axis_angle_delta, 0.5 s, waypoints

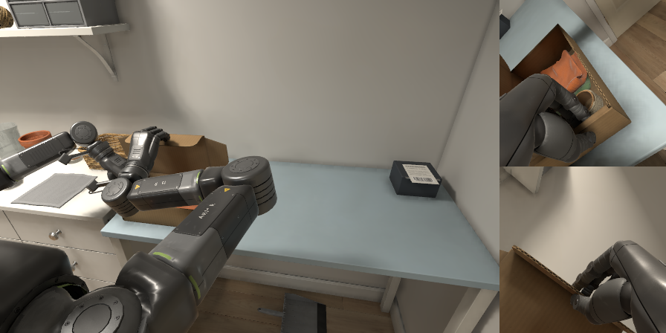R 590 10 239, 95 0 -31, 30 8 95, 0, tips 16 40 124, 21 55 127, 5 54 125, -12 52 121, -27 57 109. L 546 123 64, 0 0 -100, 8 100 0, 5, tips 15 -34 124, 21 -54 126, 4 -54 125, -12 -53 122, -27 -52 109. Base. Camera -64 -411 567, 84 19 -50, 20 -98 -4

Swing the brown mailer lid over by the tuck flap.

right position: 0.0 0.0 0.1; rotation: -0.03 -0.90 0.44 0.2; gripper: 0.0; thumb: 0.1 1.4 -0.5; index: 0.0 -1.3 -0.5; middle: 0.0 -0.6 -0.2; ring: 0.0 -0.2 -0.1; little: -0.1 -0.1 0.0
left position: 0.0 0.0 0.0; gripper: 0.0; thumb: 0.1 -1.8 -0.7; index: -0.1 1.0 -0.4; middle: 0.1 0.4 -0.2; ring: 0.0 0.2 -0.1; little: 0.0 0.0 0.0
base: 0.0 0.0 0.0
